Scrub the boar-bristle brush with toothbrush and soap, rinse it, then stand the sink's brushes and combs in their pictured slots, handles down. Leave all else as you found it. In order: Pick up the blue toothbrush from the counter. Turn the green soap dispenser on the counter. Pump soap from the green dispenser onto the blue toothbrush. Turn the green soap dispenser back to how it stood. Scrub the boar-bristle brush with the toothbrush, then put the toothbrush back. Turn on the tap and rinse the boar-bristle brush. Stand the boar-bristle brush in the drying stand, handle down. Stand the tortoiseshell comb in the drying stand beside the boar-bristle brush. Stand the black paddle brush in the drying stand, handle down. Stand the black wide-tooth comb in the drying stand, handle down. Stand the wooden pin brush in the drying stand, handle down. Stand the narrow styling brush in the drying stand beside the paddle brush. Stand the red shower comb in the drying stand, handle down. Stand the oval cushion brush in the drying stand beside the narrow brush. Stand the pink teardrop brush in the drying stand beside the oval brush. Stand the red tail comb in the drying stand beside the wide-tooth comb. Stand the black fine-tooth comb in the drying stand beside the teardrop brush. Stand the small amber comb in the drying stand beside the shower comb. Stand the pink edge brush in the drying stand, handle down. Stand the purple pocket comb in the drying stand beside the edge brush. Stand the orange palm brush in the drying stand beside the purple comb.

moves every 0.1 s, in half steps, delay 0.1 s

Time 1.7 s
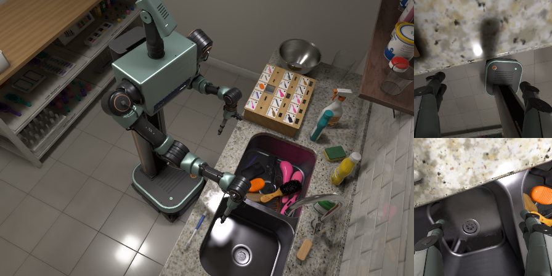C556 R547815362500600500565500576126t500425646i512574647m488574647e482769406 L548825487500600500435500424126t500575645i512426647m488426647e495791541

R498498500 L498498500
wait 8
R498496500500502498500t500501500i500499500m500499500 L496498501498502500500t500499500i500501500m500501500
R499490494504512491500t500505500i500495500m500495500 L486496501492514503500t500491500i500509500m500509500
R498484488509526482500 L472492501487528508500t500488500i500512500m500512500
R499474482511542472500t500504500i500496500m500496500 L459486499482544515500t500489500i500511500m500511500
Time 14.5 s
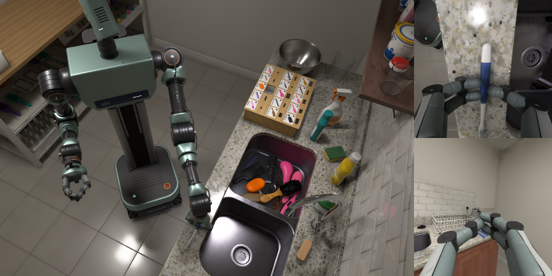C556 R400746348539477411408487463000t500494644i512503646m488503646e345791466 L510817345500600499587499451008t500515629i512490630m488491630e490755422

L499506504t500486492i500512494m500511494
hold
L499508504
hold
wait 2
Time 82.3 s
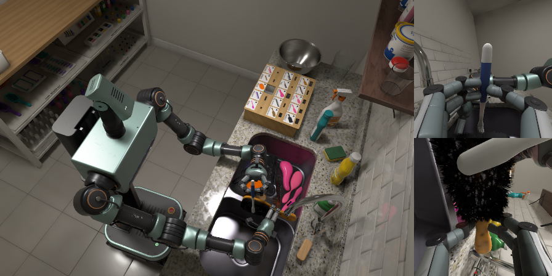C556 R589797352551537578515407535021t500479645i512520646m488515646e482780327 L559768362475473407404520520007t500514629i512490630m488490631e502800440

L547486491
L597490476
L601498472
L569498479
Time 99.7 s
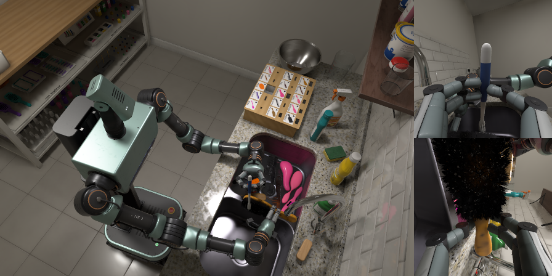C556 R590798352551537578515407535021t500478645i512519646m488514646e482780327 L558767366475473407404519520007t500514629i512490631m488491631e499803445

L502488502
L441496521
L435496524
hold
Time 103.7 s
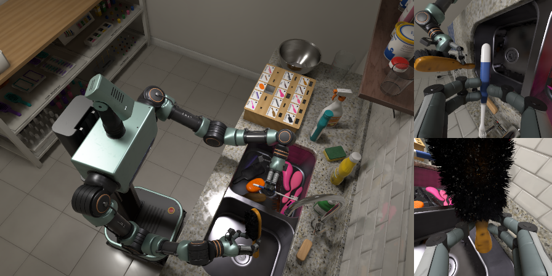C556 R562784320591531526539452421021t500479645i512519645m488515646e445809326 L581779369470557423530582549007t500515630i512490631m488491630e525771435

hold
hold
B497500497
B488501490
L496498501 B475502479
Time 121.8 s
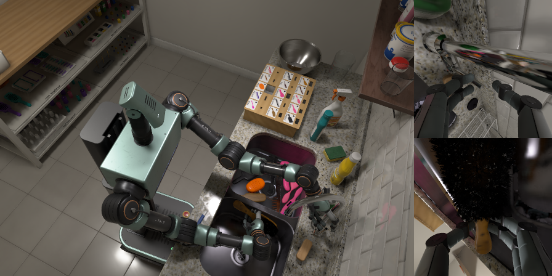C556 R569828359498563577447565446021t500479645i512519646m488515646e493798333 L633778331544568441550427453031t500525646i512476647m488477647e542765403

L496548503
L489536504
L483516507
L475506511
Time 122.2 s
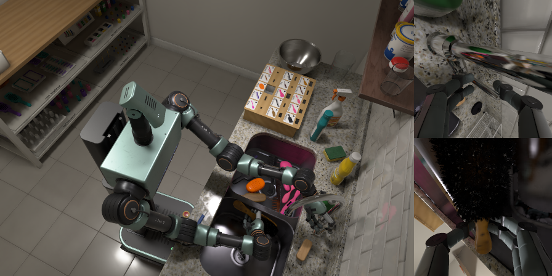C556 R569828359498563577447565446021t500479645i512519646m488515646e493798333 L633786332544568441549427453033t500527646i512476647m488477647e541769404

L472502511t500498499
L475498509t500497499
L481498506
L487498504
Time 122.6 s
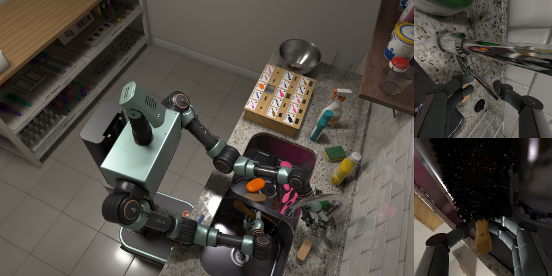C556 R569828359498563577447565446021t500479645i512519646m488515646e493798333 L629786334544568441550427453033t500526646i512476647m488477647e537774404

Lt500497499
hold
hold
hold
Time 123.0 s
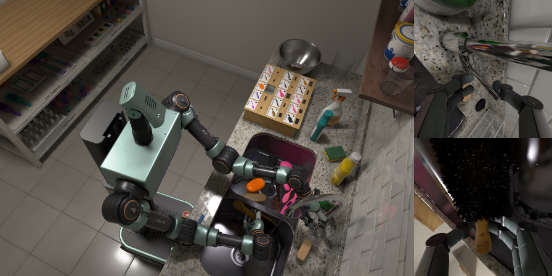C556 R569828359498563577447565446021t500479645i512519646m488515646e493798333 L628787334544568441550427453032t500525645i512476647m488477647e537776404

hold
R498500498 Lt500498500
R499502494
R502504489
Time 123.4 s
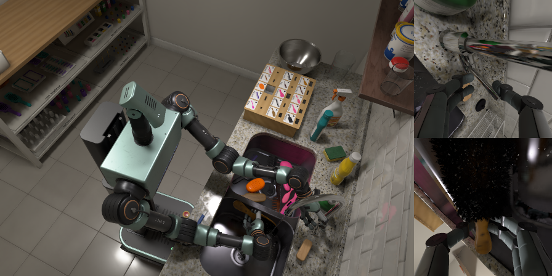C556 R569828359498563577447565446021t500479645i512519646m488515646e493798333 L628787334544568441550427453032t500525645i512476647m488477647e537776404

R502506487
R502508487
R502508487
R504506489 Lt500498500
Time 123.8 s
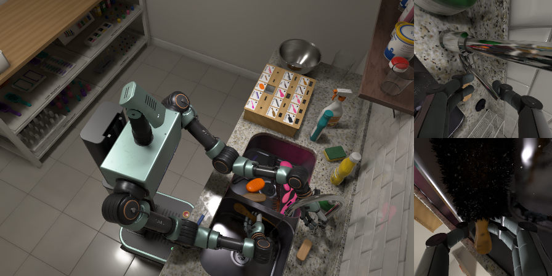C556 R570830356498563577447565446021t500479645i512519646m488515646e493797331 L628787334544568441550427453032t500525645i512476647m488477647e537776404

R506504491
R507502493502500500500
R507500495
R509500494
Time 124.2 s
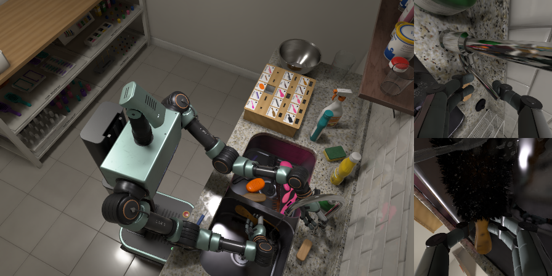C556 R572831355498562578447565446021t500479645i512519646m488515646e495796329 L628787334544568441550427453031t500525646i512476647m488477647e537776404

R509500494
R507500495
R507500495
R507500495
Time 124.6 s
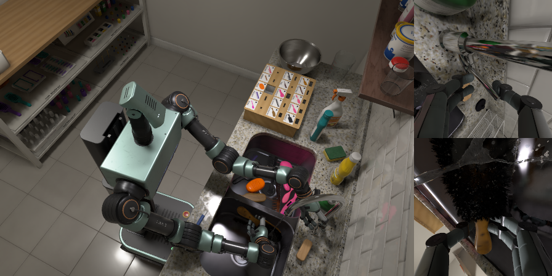C556 R574832353498562578447566446021t500479645i512519646m488515646e497794327 L628787334544568441550427453031t500525646i512476647m488477647e537776404

R507502495
R507500495
R507500495
R507500495
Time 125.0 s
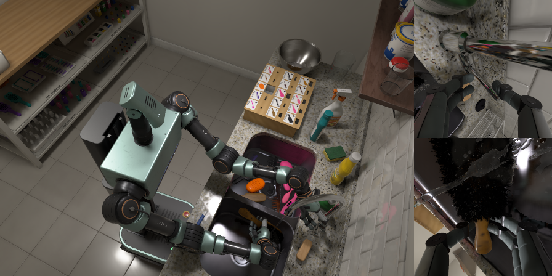C556 R576832352498562578447566446021t500479645i512519646m488515646e499791326 L628787334544568441550427453031t500525646i512476647m488477647e537776404

R507500495
R507498495
R505500495
R505500495
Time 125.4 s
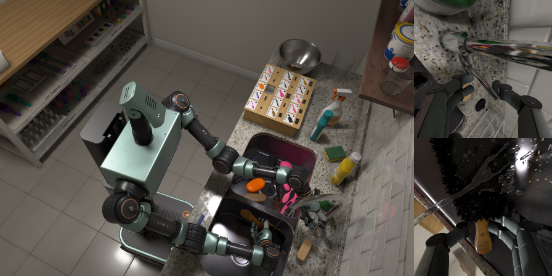C556 R578833351498562578447566446021t500479645i512519646m488515646e501789324 L628787334544568441550427453031t500525646i512476647m488477647e537776404

R506498497
R504496499
R504494501
R505490505
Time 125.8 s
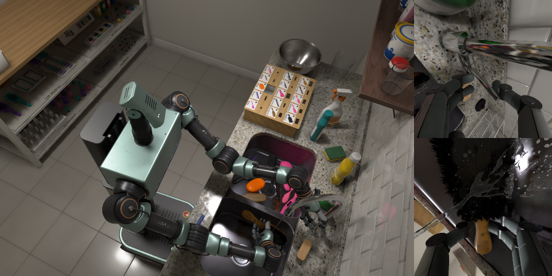C556 R580833350498562578447566446021t500479645i512519646m488515646e503787323 L628787334544568441550427453031t500525646i512476647m488477647e537776404

R506488509 Lt500499500
R504488509
R501490508t500529486m500474487 Lt500499499
R499492504
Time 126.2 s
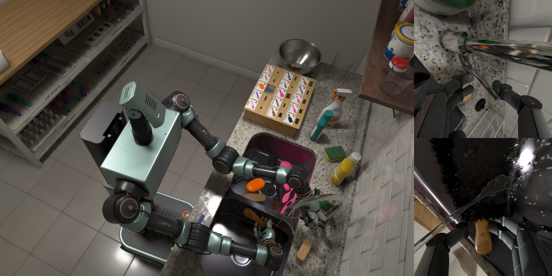C556 R582832351498562578447566446021t500479645i512519646m488515646e505785323 L628786334544568441550427453031t500525646i512476647m488477647e537776404

R498494500
hold
Lt500499500
hold
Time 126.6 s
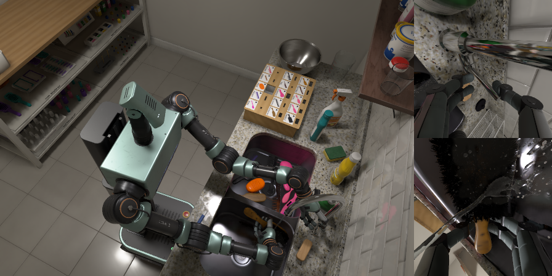C556 R582831352498562578447565446021t500479645i512519646m488515646e505784323 L628787334544568441550427453031t500525645i512476647m488477647e537776404

hold
hold
R496496503 Lt500499500
R494496503
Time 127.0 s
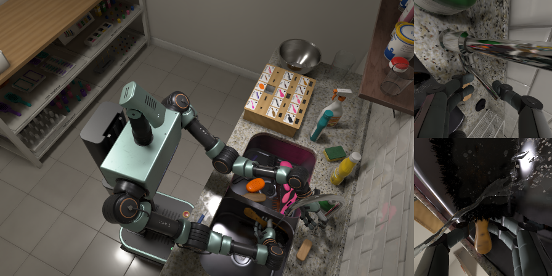C556 R582831352498562578447565446021t500479645i512519646m488515646e505784323 L628787334544568441550427453032t500525645i512476647m488477647e537776404

R491496504
R487494506
R487494506
R487494506
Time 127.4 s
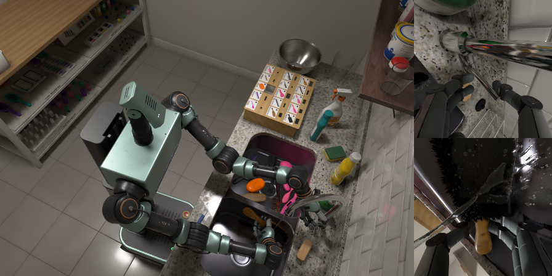C556 R580831352498562578447566446021t500479645i512519646m488515646e504786324 L628787334544568441550427453031t500525645i512476647m488477647e537776404

R487494506
R487494506
R487494506
R487494506
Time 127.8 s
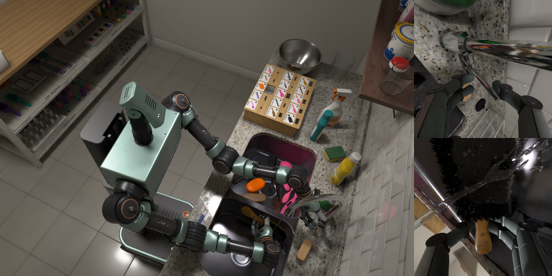C556 R579830354498563578447565446021t500479645i512519646m488515646e502789326 L628787334544568441550427453032t500525645i512476647m488477647e537776404

R487494506
R487494506
R487494508
R485494509498500500500 L498496500
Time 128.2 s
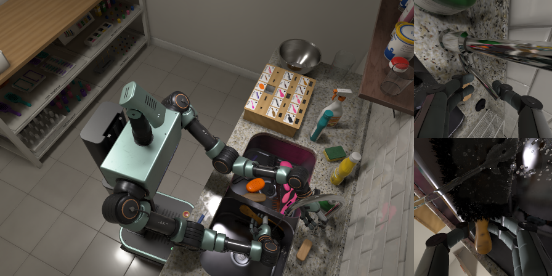C556 R576830355498563578447565446021t500479645i512519646m488515646e500791327 L628787334544568441550427453032t500525645i512476647m488477647e537776404

R485494507 L502496498
R487494506 L509496494
R485494507 L517498491
R487494508 L521498490t500501500
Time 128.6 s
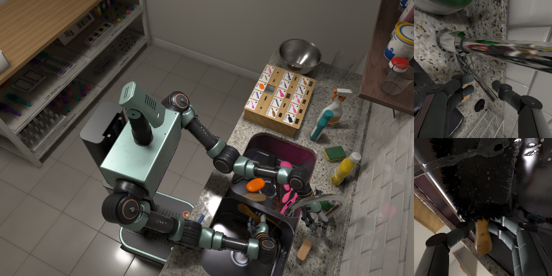C556 R574829356498563577446565446021t500479645i512519646m488515646e497794329 L630786333544568441550427453031t500524645i512476647m488477647e537774403

R487494508500500498500 L521496492
R485494509 L517496495
R487494506 L516496497
R491496506 L516498497
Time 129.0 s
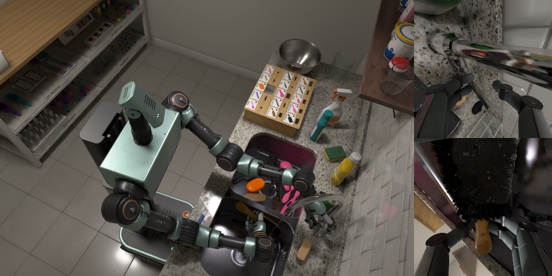C556 R571828358499563577447565446021t500479645i512519646m488515646e495796331 L633786331543568441550427453034t500525645i512476647m488473647e541769403

L516500497m500504499
L514500497m500505499
L512500500
L510498500m500505500
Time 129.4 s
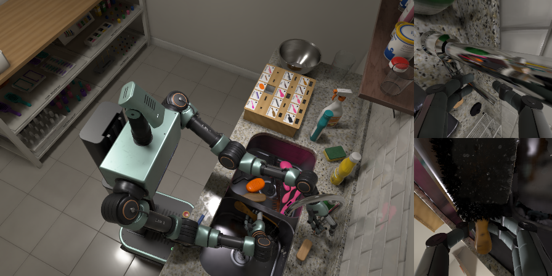C556 R571828358499563577447565446021t500479645i512519646m488515646e494797332 L635786330543568441550427453033t500525645i512476647m488474646e543765403

hold
Lm500507499
Lm500508499
hold
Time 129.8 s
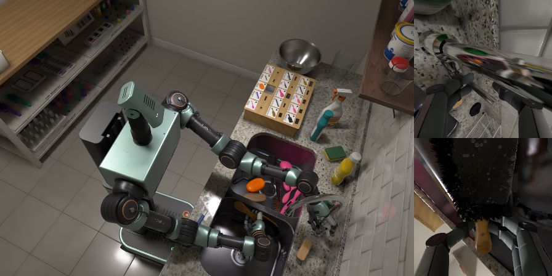C556 R571828358499563577447565446021t500479645i512519646m488515646e494797332 L636786329543568441550428453034t500525645i512476647m488473647e543763403

Lm500509499
hold
Lm500510499
R502500502
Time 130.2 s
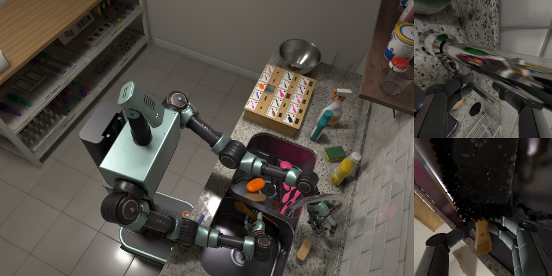C556 R571828358499563577447565446021t500479645i512519646m488515646e494797332 L636786329543569441550428453034t500525645i512476647m488473647e544763403

Lm500511498
hold
Lm500511498
Lm500512498
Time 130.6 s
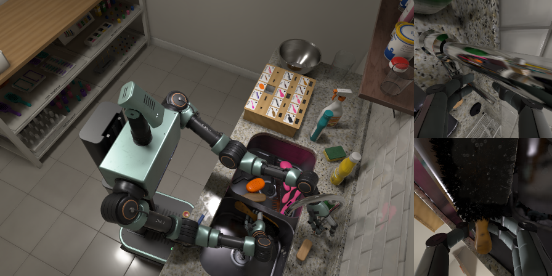C556 R571828358499563577447565446021t500479645i512519646m488515646e495796332 L635786329543569441550428453033t500525645i512476647m488474647e544763403

hold
Lm500512498
Lm500512498
R496496501 L505498505
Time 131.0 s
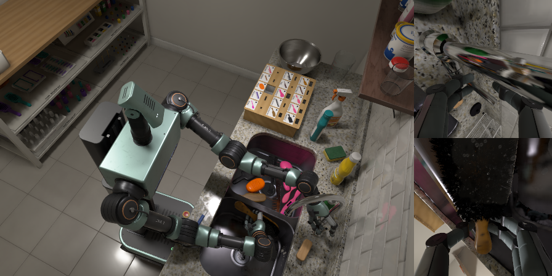C556 R571828358499563577447565446021t500479645i512519646m488515646e495796332 L635786329543569441550428453033t500525645i512476647m488475647e543763403

R488488502 L499498506m500512498
R480476504 L494490509499500494500
R472462501500502498500 L494468509i500499500
R478448490497508496500 L490448514501500496500
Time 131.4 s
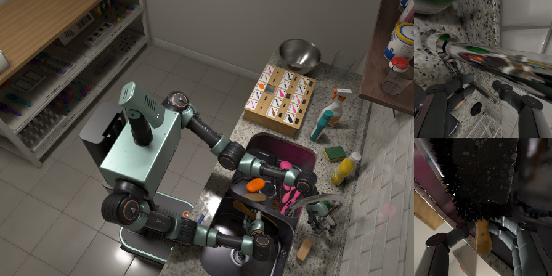C556 R569825358499563577447565446021t500479645i512519646m488515646e493798333 L635786330544568441549427453031t500525645i512476647m488479647e542766403

R511428459496518491500 L478438526504502499500
R543412433493528485500 L466448547507504505500m500506498
R556400417490534479500 L453468576506506513500m500498500
R548400416488536480500 L447486601503506518500m500492501
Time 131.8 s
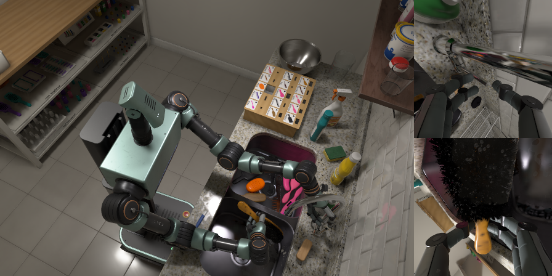C556 R573810349515566574444567451021t500479645i512519646m488515646e492799329 L630776337542570442550429450028t500525645i512476647m488485645e542768404

R539396414487538482500 L454494624497506519500m500491501
R532394417485540484500 L466496634493506516500m500494501
R528394418483540485500 L478498636488506512500
R522396419481542485500 L484500633487508508500
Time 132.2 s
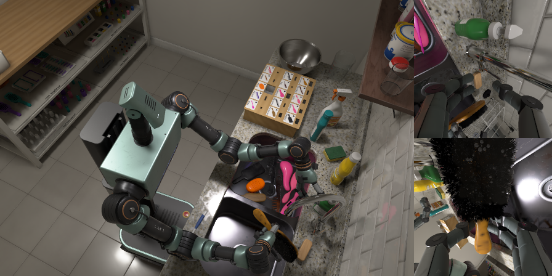C556 R581789330542569559440570460021t500479645i512519646m488515646e494795318 L622775361531573439555434449032t500525645i512476647m488477646e543778417

R517392416479544486500 L482500635489508504500
R512394421479546487500 L477500632490508500500
R507392417479548486500 L471500631491508497500
R502396422479548486500 L464500626495508495500
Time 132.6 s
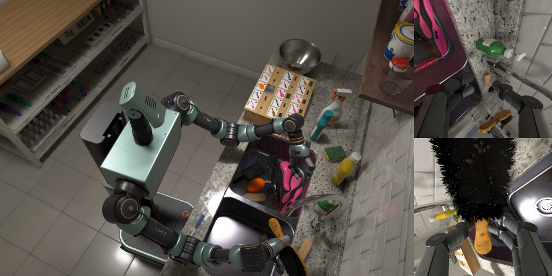C556 R585768312563571532436571470021t500479645i512519646m488515646e499788311 L619775388527568432554431452032t500525645i512476647m488477646e545785443

R497394419479550484500 L454500624501508496500
R491394418481550483500 L445500620506508497500
R485398415483550483500 L438498615510508498500
R480400412483548483500 L433498610516508499500
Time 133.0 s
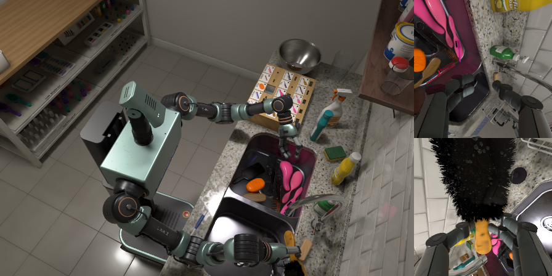C556 R585749297575566503435574481021t500479645i512519646m488515646e504779308 L612775410526568431550430449032t500525645i512476647m488477646e538785474

R474406415484544481500 L428498598522508500500
R470412416484540481500 L431500588525508502500
R466418413484538481500 L439500568525506504500
R463416407480536479500 L450500552523506504500
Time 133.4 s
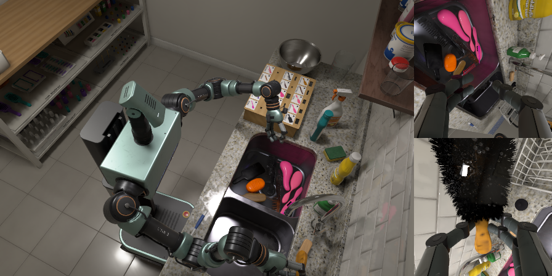C556 R580727277579553468442581493021t500479645i512519646m488515646e507771304 L597776434522578442547439436032t500525645i512476647m488477646e526770503

R458416404478536480500 L469500528515504503500
R456416404478536480500 L486500513
R459428420481532483500
R467446439486524488500
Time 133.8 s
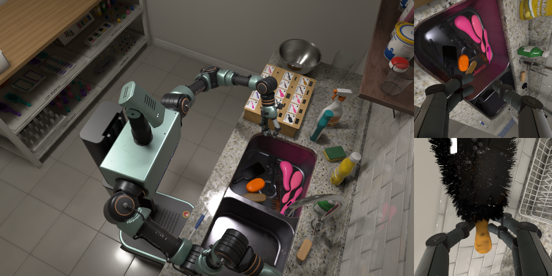C556 R571710258574536443452588494021t500479645i512519646m488515646e507766296 L592776439520583448546445430032t500525645i512476647m488477646e521759512

R479468465491514494500 L496498501
R489486486
Rt500527487i500477489m500476488
hold
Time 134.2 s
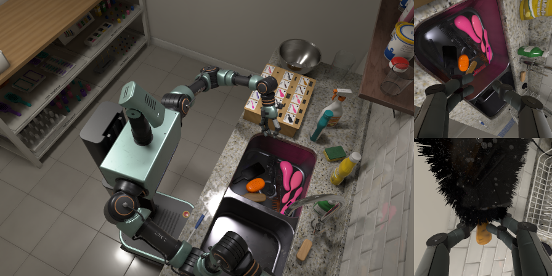C556 R568704251570530434455589493018t500481644i512519646m488513646e506763293 L592776439520583448546445430032t500525645i512476647m488477646e521759512

hold
hold
hold
R494498499
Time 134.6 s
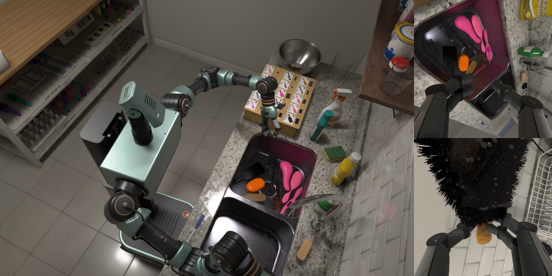C556 R568704251570529435455589493018t500481644i512519646m488513646e506763293 L592776439520583448546445430032t500525645i512476647m488477646e521759512

hold
hold
hold
R484496499502508502500 L501504504512500490500
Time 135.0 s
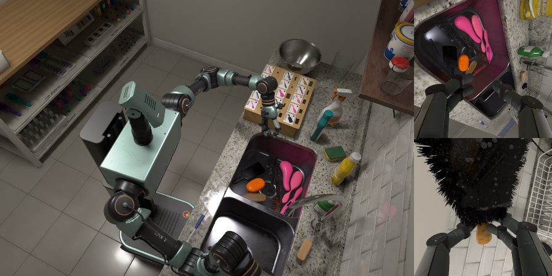C556 R567704251570529435455589493018t500481644i512519646m488513646e506763293 L592776439520583448546445430032t500525645i512476647m488477646e521759512

R469494498505514503500 L508512511527500479500
R463492499504516501500 L513518516541498468500
R465494496502516502500 L516522521548494461500
R475498496 L514522524551490456500
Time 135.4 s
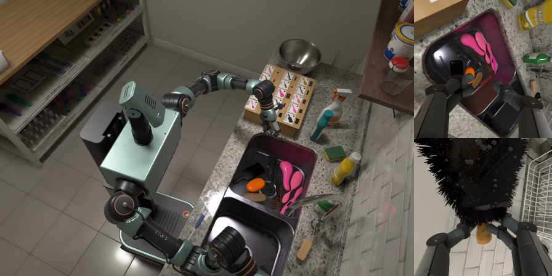C556 R562703251563532429454589499018t500481644i512519646m488513646e507762294 L595780442534588466538454420032t500525645i512476647m488477646e522762510

L513522526549488455500
R496500499500502500500 L509518527543484456500
R498498498 L503516530538482454500
L500512533535480455500
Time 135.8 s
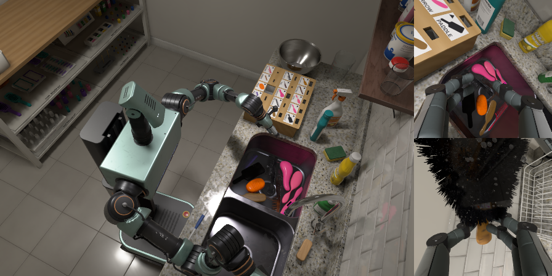C556 R560704251561532427454589501018t500481644i512519646m488513646e508762295 L599784447563578498534470411032t500525645i512476647m488477646e520774505

L496510535533480457500
L489508539533480457500
L485504539533480457500
L477500541533480459500
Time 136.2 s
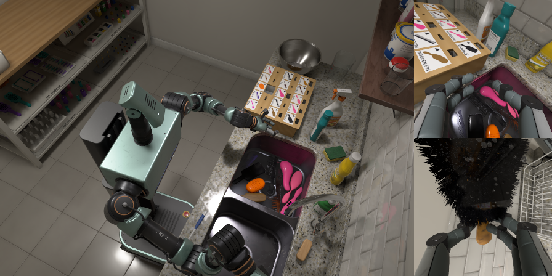C556 R560703250561532427454589501018t500481644i512519646m488513646e508762295 L599786455582553522538479410032t500525645i512476647m488477646e509790498

L470496538534480461500
L458492536538478463500
L447486532541478466500
L436478528543476470500
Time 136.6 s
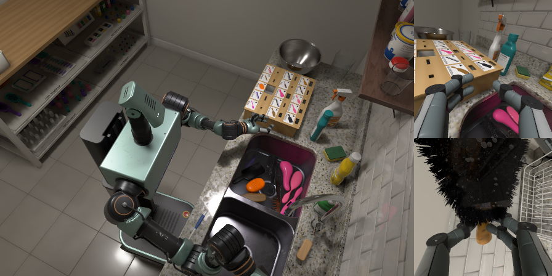C556 R560703251561532427454589501018t500481644i512519646m488513646e508762295 L594785462587526541545487412032t500525645i512476647m488477646e489805485

L433474522544478474500
L438476515539480479500
L453482509530486484500
L472490505517490491500
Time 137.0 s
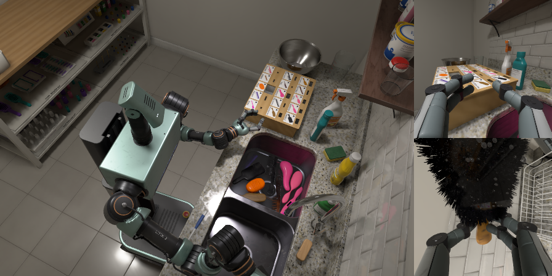C556 R560703250561532427454589501018t500481644i512519646m488513646e508762295 L579780467581494558558504419032t500525645i512476647m488477646e467811469

L491494504508496497500
hold
Rt500526488i500476489
hold
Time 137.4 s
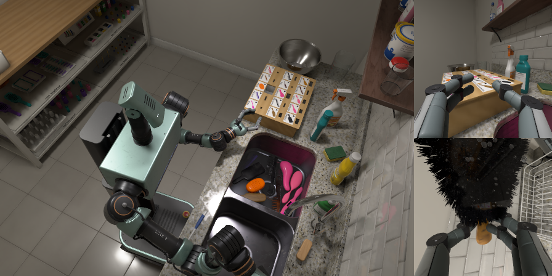C556 R560704250561532427454589501018t500481644i512519646m488513646e508762295 L577779468579489560561507421032t500525645i512476647m488477646e463811465

hold
hold
R496496501
hold
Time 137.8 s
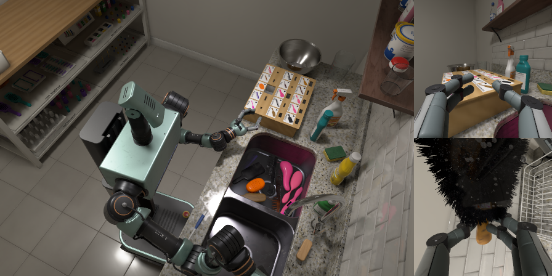C556 R560703250561532427454589501018t500481644i512519646m488513646e508762295 L577779468579489560561507421032t500525645i512476647m488477646e463811465

R496496503
hold
hold
B500503504
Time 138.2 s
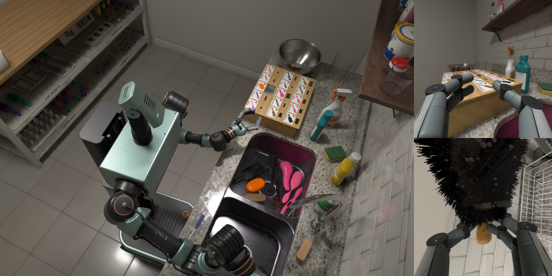C556 R560703250561532427454589501018t500481644i512519646m488513646e508762295 L577779468579489560561507421032t500525645i512476647m488477646e463811465

B499513516
L498500502 B498528534
B497541550
B496551562
